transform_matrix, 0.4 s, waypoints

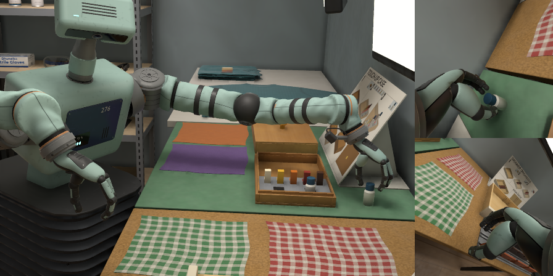R 486 -299 142, 0 0 -100, 96 30 0, 44, tips 13 11 104, 20 67 105, 5 68 105. L 782 347 57, 0 0 -100, -99 -12 0, 36, tips 13 -15 104, 20 -64 106, 6 -64 106. Base. Camera 1157 -868 553, -56 77 -30, 81 59 1
right matrix: -0.296 0.955 0.000 0.486 0.955 0.296 0.000 -0.299 0.000 0.000 -1.000 0.142; gripper: 0.044; thumb: 0.013 0.011 0.104; index: 0.020 0.067 0.105; middle: 0.005 0.068 0.105
left matrix: 0.118 -0.993 -0.002 0.782 -0.993 -0.118 0.001 0.347 -0.001 0.002 -1.000 0.057; gripper: 0.036; thumb: 0.013 -0.015 0.104; index: 0.020 -0.064 0.106; middle: 0.006 -0.064 0.106
base: 0.000 0.000 0.000

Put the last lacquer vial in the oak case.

right matrix: -0.296 0.955 0.000 0.486 0.955 0.296 0.001 -0.300 0.001 0.001 -1.000 0.142
left matrix: 0.119 -0.993 -0.002 0.782 -0.993 -0.119 0.000 0.348 0.000 0.002 -1.000 0.054; gripper: 0.026; thumb: 0.013 -0.020 0.104; index: 0.020 -0.057 0.105; middle: 0.005 -0.058 0.105
